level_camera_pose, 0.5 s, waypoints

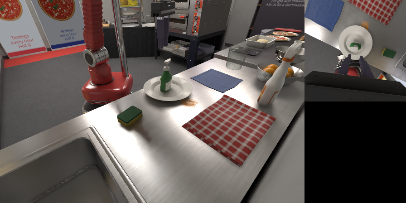R 47 186 703, 1 100 0, -52 0 -85, 34. Camera 433, -1 59 81, 100 2 0
R512547426501600500448500415034

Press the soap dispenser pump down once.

R502535432501600500448500415101
